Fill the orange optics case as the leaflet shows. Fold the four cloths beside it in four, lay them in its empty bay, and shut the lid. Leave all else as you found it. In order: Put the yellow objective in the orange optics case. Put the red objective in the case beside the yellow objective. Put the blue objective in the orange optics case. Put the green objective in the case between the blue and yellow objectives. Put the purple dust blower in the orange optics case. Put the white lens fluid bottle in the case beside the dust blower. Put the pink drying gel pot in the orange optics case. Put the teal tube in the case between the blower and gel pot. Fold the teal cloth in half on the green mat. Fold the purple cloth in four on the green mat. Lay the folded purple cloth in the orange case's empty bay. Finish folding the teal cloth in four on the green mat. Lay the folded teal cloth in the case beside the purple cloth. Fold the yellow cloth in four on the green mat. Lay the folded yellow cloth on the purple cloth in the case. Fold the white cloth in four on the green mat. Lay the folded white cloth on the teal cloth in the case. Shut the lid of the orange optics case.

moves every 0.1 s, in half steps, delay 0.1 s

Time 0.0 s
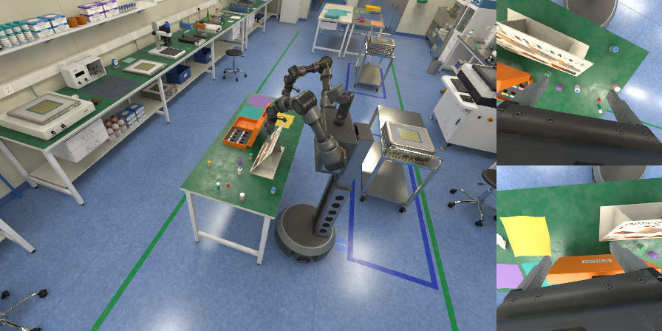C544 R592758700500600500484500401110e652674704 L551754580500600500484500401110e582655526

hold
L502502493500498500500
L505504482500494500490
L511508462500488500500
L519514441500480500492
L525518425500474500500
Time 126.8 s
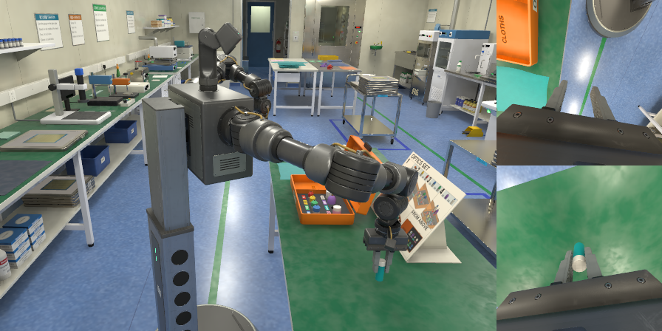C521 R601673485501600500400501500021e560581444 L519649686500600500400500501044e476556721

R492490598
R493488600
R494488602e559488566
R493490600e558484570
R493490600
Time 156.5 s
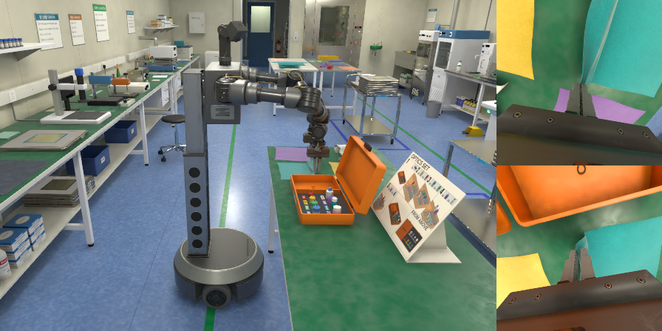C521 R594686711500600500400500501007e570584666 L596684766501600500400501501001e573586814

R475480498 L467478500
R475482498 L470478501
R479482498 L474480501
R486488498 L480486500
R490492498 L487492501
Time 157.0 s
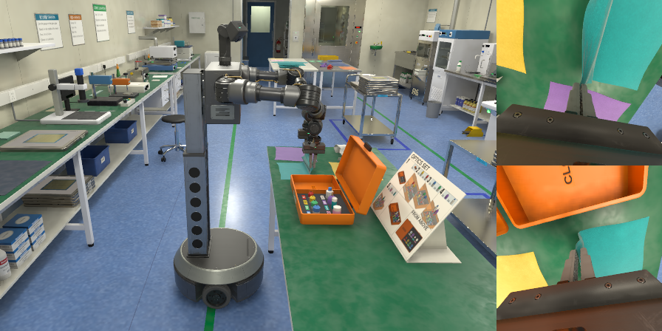C521 R588681711500600500400500501007e569581662 L589679765501600500400501501001e573582818

hold
hold
hold
L498500501
hold
R498498501 L498498501
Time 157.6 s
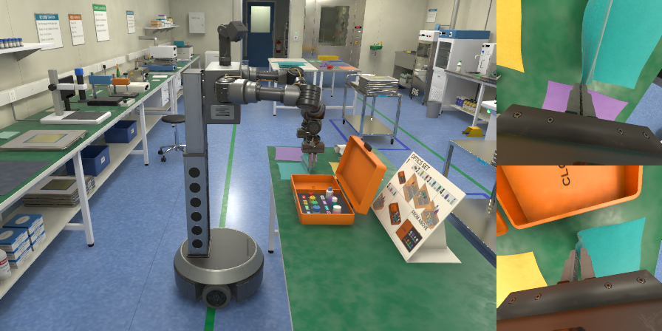C521 R587680711500600500400500501007e569580661 L587678766500600500400500501001e573581818

R496494500 L496496500
R491486500 L489488501
R485476500 L483482501
R478470501 L478476501
R477466502 L475474503
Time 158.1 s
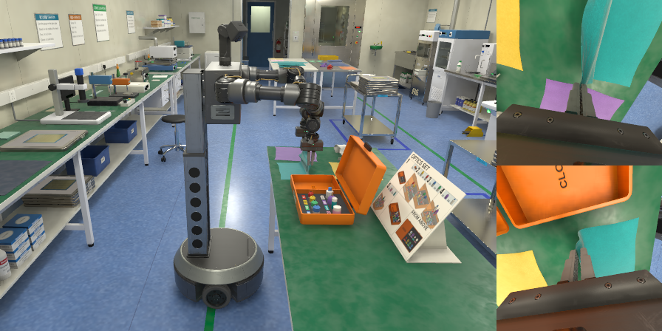C521 R585677711500600500400500501007e569578660 L585675766500600500400500501001e573580819

R472468502e497474493 L470476503
R466474502e497478493 L463480501
R463484501e498482495 L461486500
R461494500e498492496 L459496501
R458500499e498502496 L459502501
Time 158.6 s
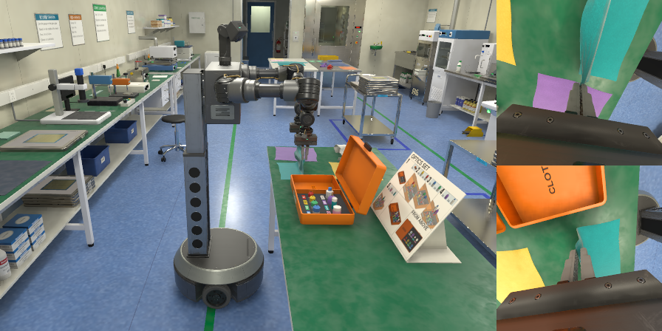C521 R576670711500600500400500501007e568573658 L576670766501600500400501501001e573576821

R456506500 L459508501
R459512501 L459512501
R461516500 L459516501
R461520500 L461518500
R462522500 L462522500
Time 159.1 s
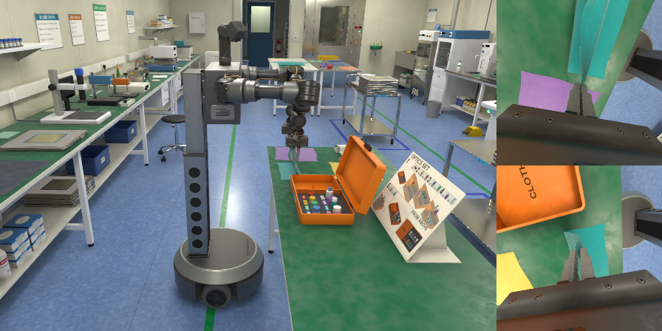C521 R565673711500600500400500501007e567575658 L565673766500600500400500501001e573579821

R464524499 L465526501
R467528500 L465528501
R471530500 L470530501
R471532500 L474532501
R476534500 L476534500
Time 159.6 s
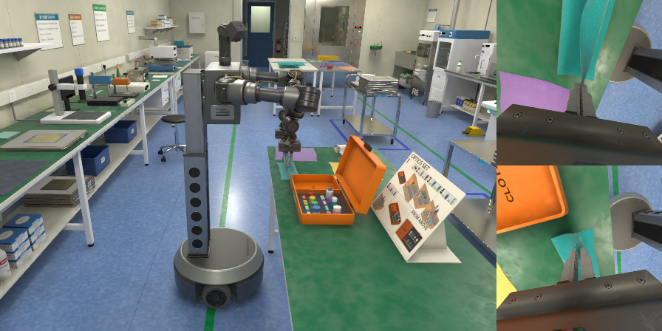C521 R557680711500600500400500501007e568582659 L557679766500600500400500501001e573585818

R478532501 L478532501
R483526501 L483526501
R487518500 L487518501
R493510499 L491510500
hold
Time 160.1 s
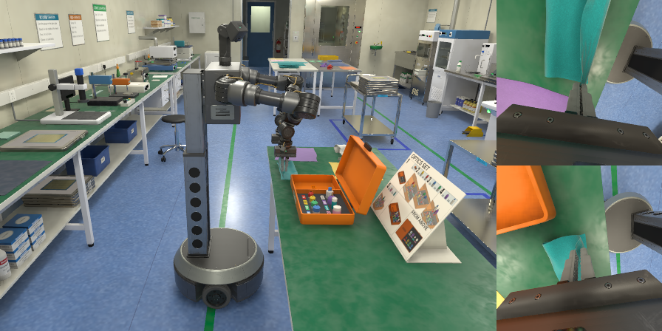C521 R552687711500600500400500501007e568589660 L552687766500600500400500501001e572592817

hold
hold
R504496500 L504496500
R509490500e502484504 L509490500
R515482500 L516482501
R520474500 L521476502
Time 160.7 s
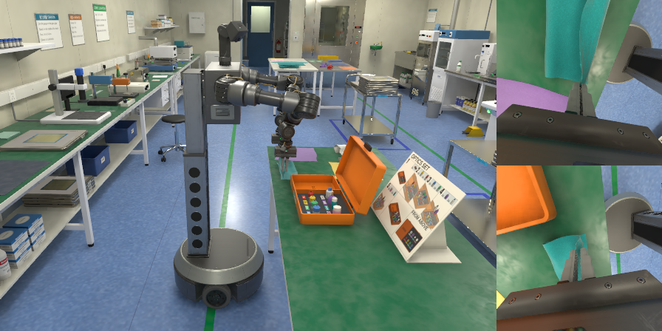C521 R553687711500600500400500501007e568588660 L552687766500600500400500501001e572592817

R526470499 L524470500
R529468500 L529466500
R529466500 L531466501
R529466500 L529468500e502466504
R529466500 L529466500
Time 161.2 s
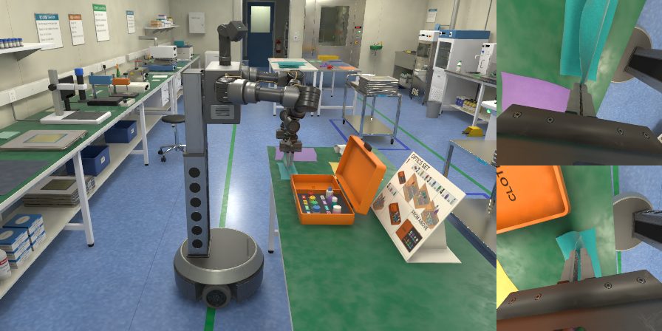C521 R559679711500600500400500501007e568581659 L559679766500600500400500501001e573585819

R529466500 L529466500
R530468499 L529468500
R532470498 L531470501
R535474499 L535474499
R538480500 L538480500e498468501
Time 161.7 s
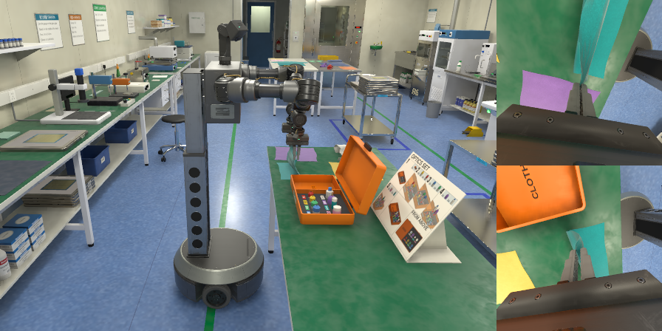C521 R567670711500600500400500501007e567573657 L567670766500600500400500501001e573577821

R539486500e500484504 L542486501e497462493
R543492498 L544492500e498474495
R544502500 L544500500
R539512500 L539512500
R535518499 L535520499
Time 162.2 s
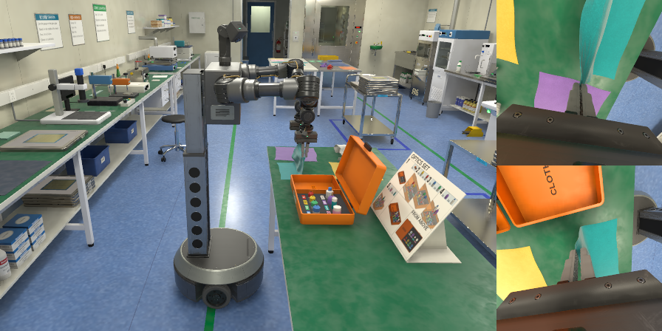C521 R578667711500600500400500501007e567571658 L578667766500600500400500501001e573571820

R529522500 L529522500
R520518500 L520518500
R513510499 L512510501
hold
R500502500
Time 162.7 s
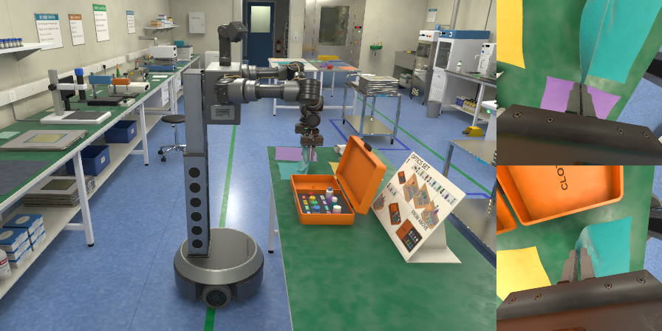C521 R585672711500600500400500501007e568574660 L585672766500600500400500501001e573574819

L500500500
R500500500
hold
hold
hold
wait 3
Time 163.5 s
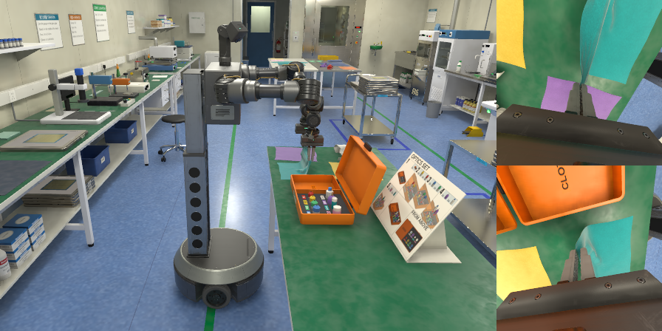C521 R585672711500600500400500501007e568574660 L585672766500600500400500501001e573574819

R496500500 L496500502
R489500501 L490500502
R481502502 L480502505
R473502504 L472502506
R469504503 L468506506
R466510502 L467510504
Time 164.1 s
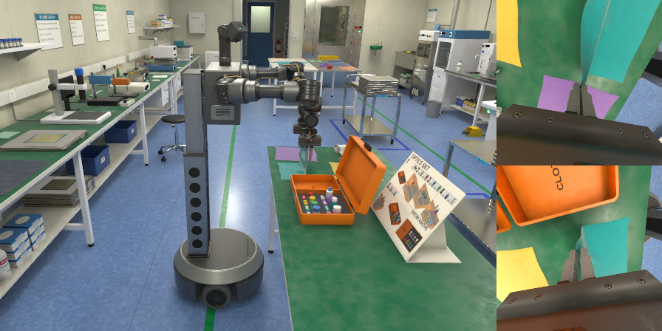C521 R582672712500600500400500501007e568575660 L581672766500600500400500501001e573574820

R467516500 L469514503
R471518498e501506502 L470518503
R471522500e502510499 L470522503
R471524500 L472524502
R471526500 L472526502
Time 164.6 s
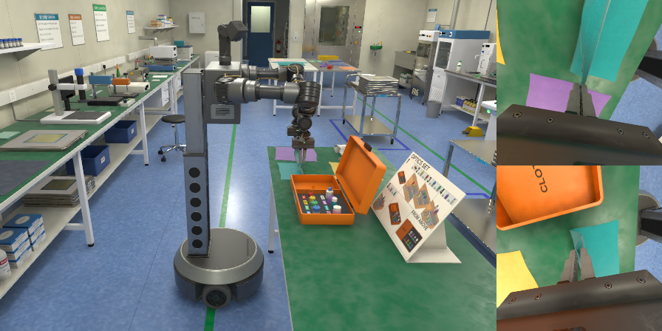C521 R574676712500600500400500501007e568577659 L573676767500600500400500501001e573577821

R473522499 L474524501
R473524499 L474524501
R473524499 L472524502
R473524499 L470524501
R473524499 L472522502
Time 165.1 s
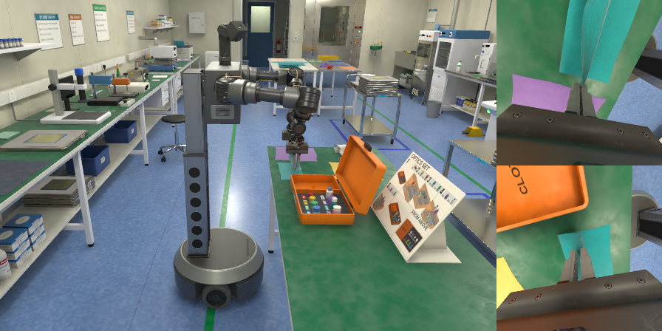C521 R567682712500600500400500501007e568583659 L567682767500600500400500501001e573583820

R473522499 L474522501
R471522500 L471524500
R471522500 L472522502
R471522500 L472522502
R471522500 L472522502
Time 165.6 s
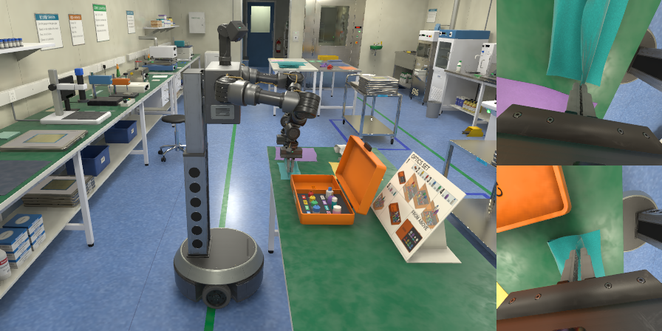C521 R559689712500600500400500501007e568589660 L559689767500600500400500501001e573589818

R471520500 L470520501
R471518500 L470518501
R473514499e502512508 L474514501
R479510498 L481510502
R488506499 L487506501
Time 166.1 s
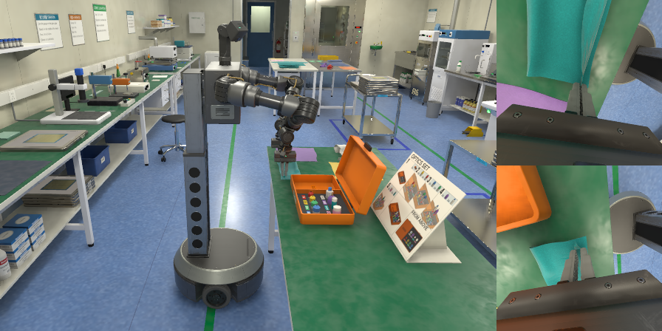C521 R551694712500600500400500501007e568595661 L551694767500600500400500501001e572595816

hold
hold
hold
R497500499500500500509 L498500501501500502511
R496500500 L496500502
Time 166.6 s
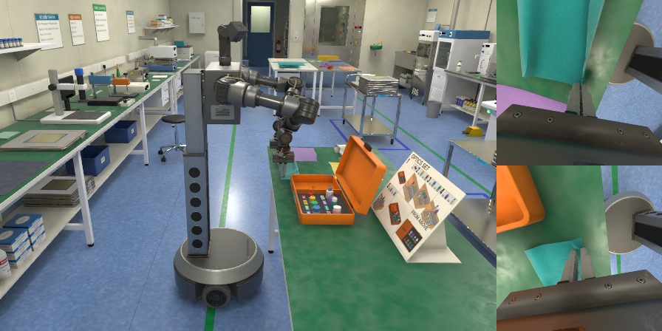C521 R550695712500600500400500501007e568595662 L549695767500600500400500501001e572596815

R491500500498500501517 L492500502500500500520
R487500500 L487498500
R485498500 L485498500
R489498501
hold
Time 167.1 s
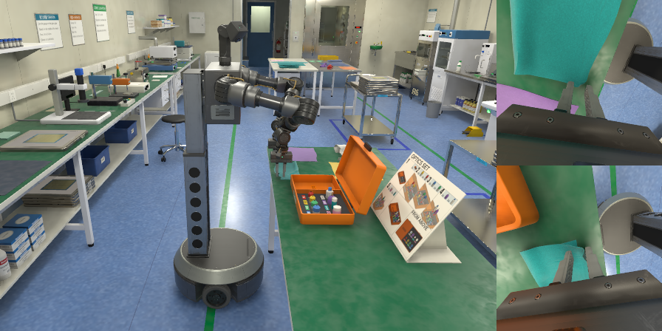C521 R547695712500600500400500501024e568596663 L547695768500600500400500501021e572596815

L499500498
hold
hold
hold
R498496501 L498496501
R496494502 L496492502
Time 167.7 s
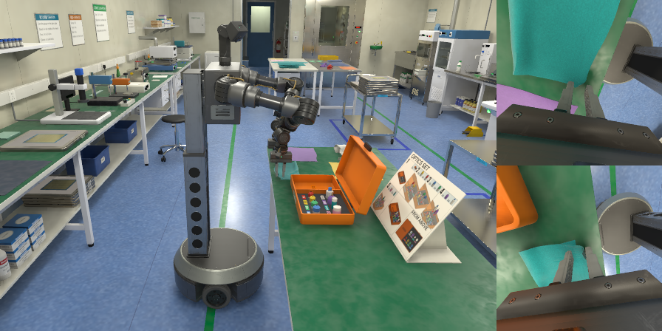C521 R547695712500600500400500501024e568596663 L547695767500600500400500501021e572596815

R492486502 L492486502
R489478501500498500500 L487478501
R496470500500492500500 L494470505
R506462499500486500505 L503462512500500500503e504458505
R522454499500480500500 L519454522e506448522
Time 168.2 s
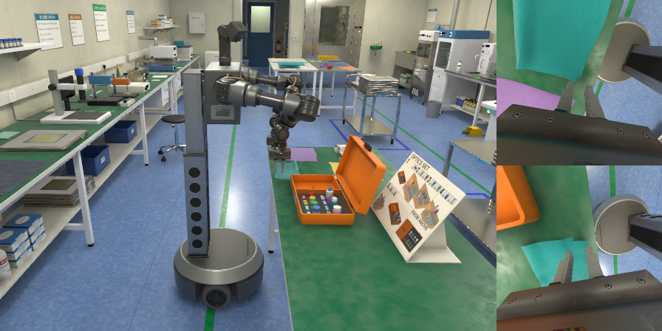C521 R545690712500600500400500498024e569593663 L545690768500600500400500501021e572593815

R532452498500474500509 L529452529500500500506e506450541
R539450500500470500500 L533450533e502452547
R540448501500468500503 L533450533e499454547
R538450500500470500500 L532450532
R539450500500470500503 L532450532500500500504
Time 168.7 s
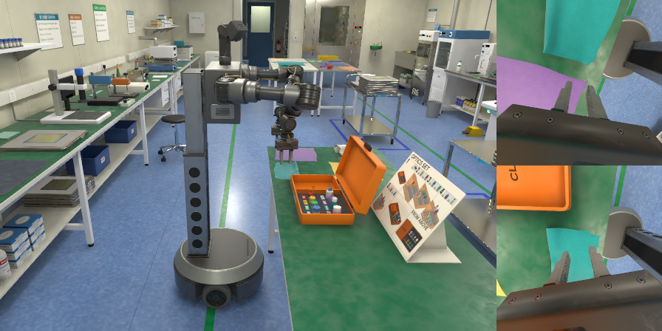C521 R555676712500600500404500472036e569580661 L553676776500600500400500501027e573579824

R537452499500472500500 L531454530
R533456500500474500500 L527458525
R524470500500482500500 L520468519
R515482500500490500500 L512480512
R508490498500494500500 L504492505
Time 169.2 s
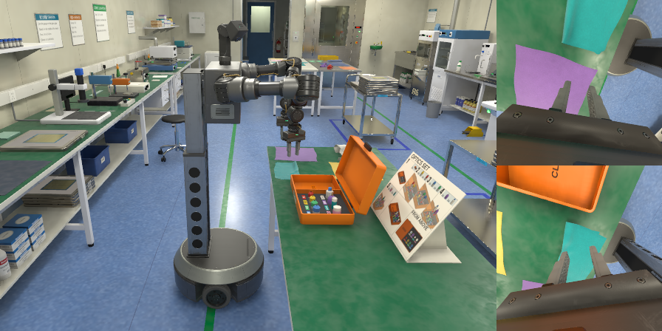C521 R563665712500600500412500452039e567569658 L560665783500600500400500501031e572569835

L503498501
hold
hold
R494506501500504500500
R488514499500510500497
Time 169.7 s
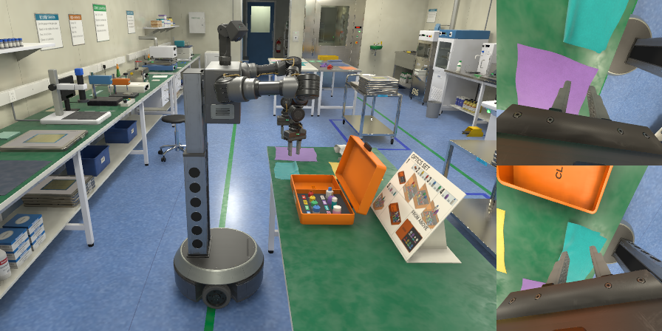C521 R563665712500600500413500451039e567568658 L560665783500600500400500501031e571568836

R479524498500518500500e503512507
R471532498500526500496e504522505
R463540497500530500500
R461542496500532500496
R461544496500534500500
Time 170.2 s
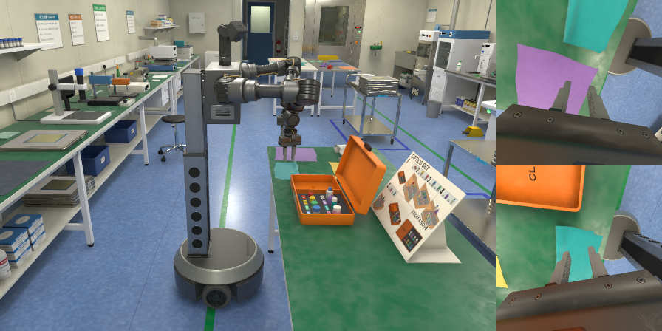C521 R557672711500600500406500467033e568574659 L560665783500600500400500501031e571568836

R461544496500534500497
R461544496500534500500
R463544497500530500500
R466550498500520500500
R471554498
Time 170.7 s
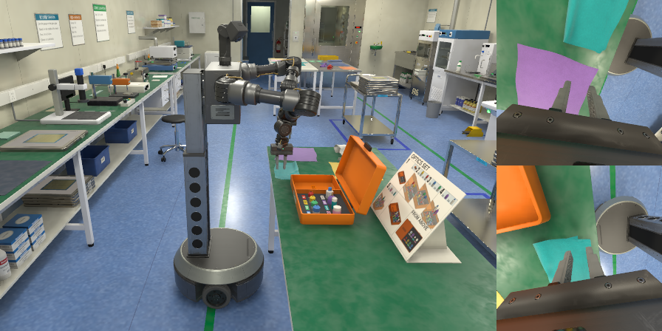C521 R546685710500600500400500499026e568587660 L560665783500600500400500501031e571568836

R478550499
R485542500e495536509
R491530500
R497518499
R498510501
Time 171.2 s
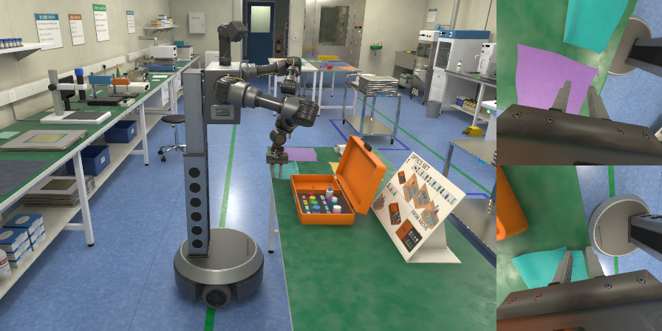C521 R542696710500600500400500501026e567598662 L560665783500600500400500501031e571568836

R500506500
hold
hold
R501504502500500500495
R503504501501500502491
hold
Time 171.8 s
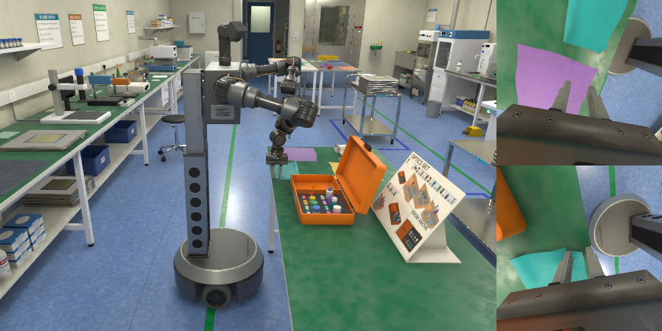C521 R542697710501600500400501501026e567599662 L560665783500600500400500501031e571568836

R503504501501500502490
hold
R504504500498500501496
hold
R506504499500500500495
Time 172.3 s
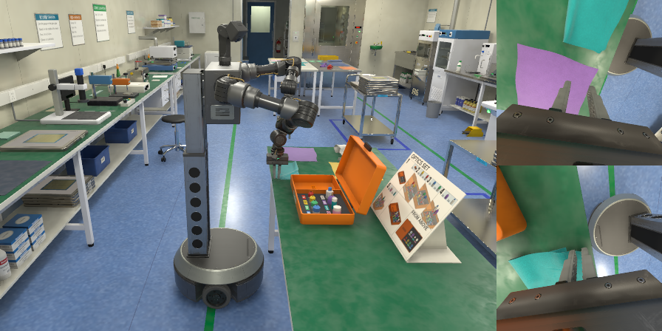C521 R542697710500600500400500500011e567599662 L560665783500600500400500501031e571568836

R506504499500500500495
R506508495
R500506496500500500500
hold
hold
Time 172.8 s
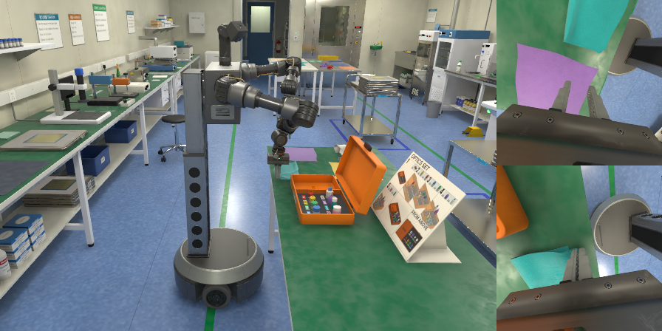C521 R543697711500600500400500501002e567599661 L560665783500600500400500501031e571568836

hold
hold
L495508494
L486520484500500500497
L476538471
L466552460
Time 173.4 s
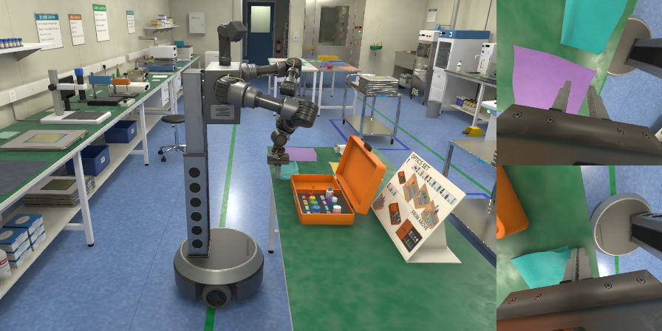C521 R543697711500600501400500501002e567599661 L558668781500600500400500501028e572570834

L459562453502500499497
L454568448500500500495e503558424
L460570450e499560435
L469566461e495560450
L479558474e491554462
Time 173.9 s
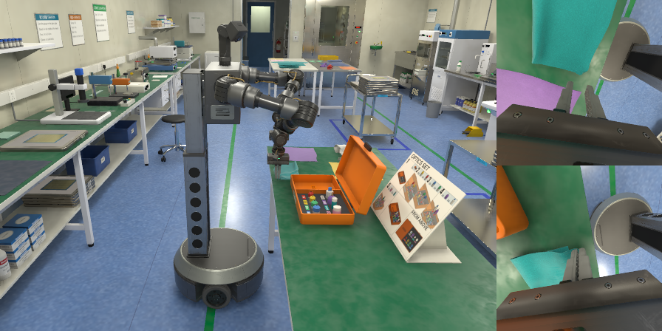C521 R543697711500600501400500501002e567599661 L548685769500600500400500501023e573585817

L490550483e493544481
L497536493e494532492
L499522498e495524498
L499514498
L502508499
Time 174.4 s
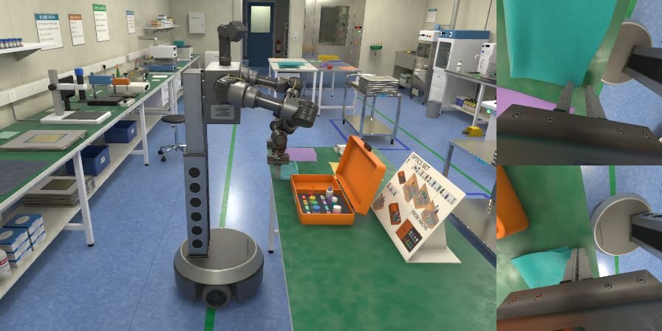C521 R543697711500600501400500501002e567599661 L545695766500600500400500501023e572596812

L502504499
hold
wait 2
L500498500500500500496
hold
L502500499
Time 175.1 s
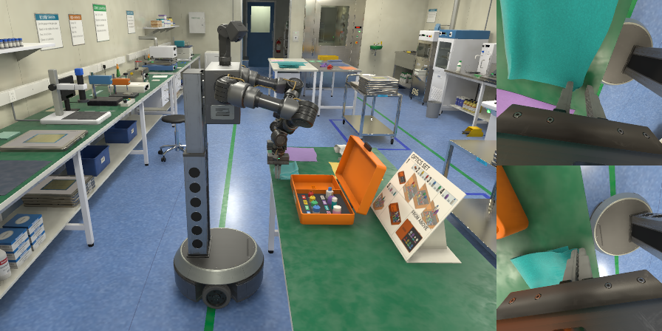C521 R543697711500600501400500501002e567599661 L545696766500600500400500501023e571597812

hold
L500500500502500499495
L500500500
L502500499500500500500
hold
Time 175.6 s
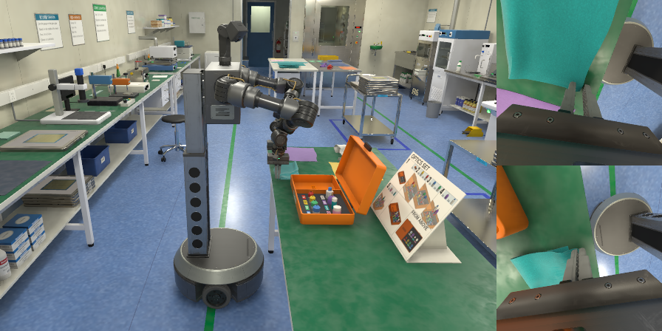C521 R543697711500600501400500501002e567599661 L546696766500600500400500501014e571597812

hold
L499500498500500500496
hold
L500500500
hold
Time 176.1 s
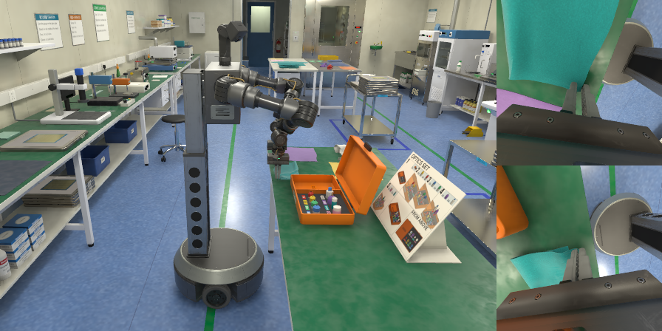C521 R543697711500600501400500501002e567599661 L546696766500600500400500501010e571597812

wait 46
L500500500500500500497
hold
L502500499
hold
hold
L500500500500500500495
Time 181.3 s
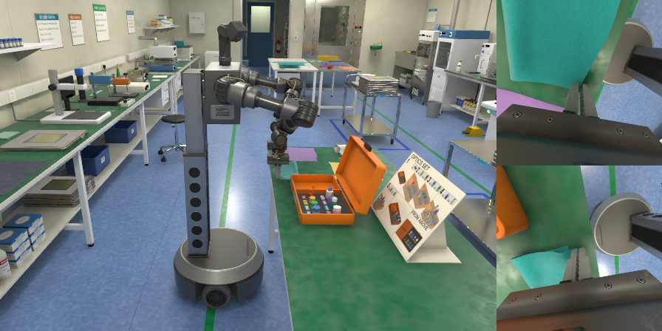C521 R543697711500600501400500501002e567599661 L546696766500600500400500501005e571597812

hold
hold
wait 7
R502500495 L502498499
R505496496 L504494500
R511486495 L508486498
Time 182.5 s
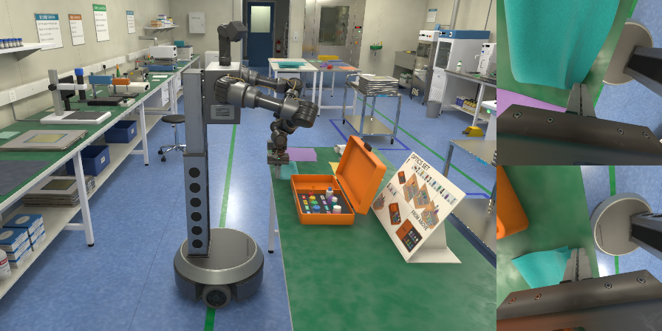C521 R543697711500600501400500501002e567599661 L546696766500600500400500501001e571597812

R516478497 L511480499
R519472498 L513478500
R523470496 L516476501
R527468496 L522472501
R531468495 L529470500
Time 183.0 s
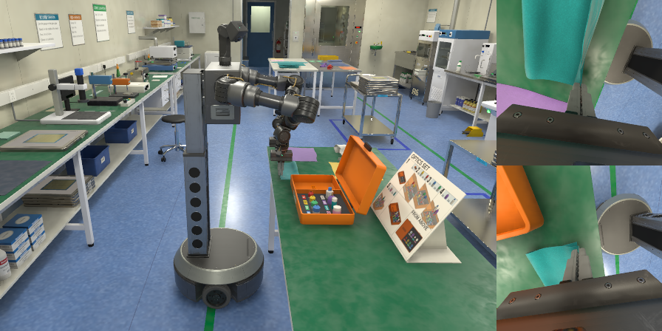C521 R548691710500600500400500501002e567593659 L549691766500600500400500501001e572592813

R532468494 L530470499
R532468494 L531468501
R530472493 L529470500
R528474494 L527474501
R520482495 L519482502
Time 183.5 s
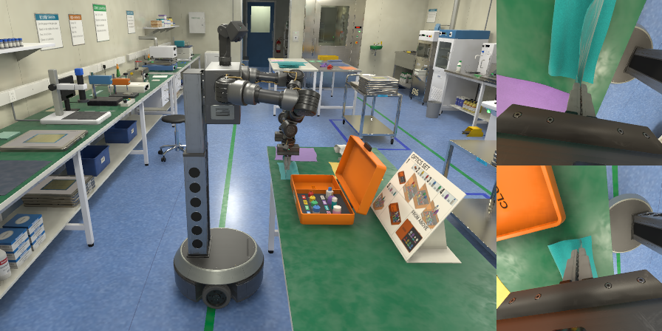C521 R556683708500600500400500501002e567584656 L557683765500600500400500501001e573584816

R512488497 L512488501
hold
R501498497 L501500502
L501500502
hold
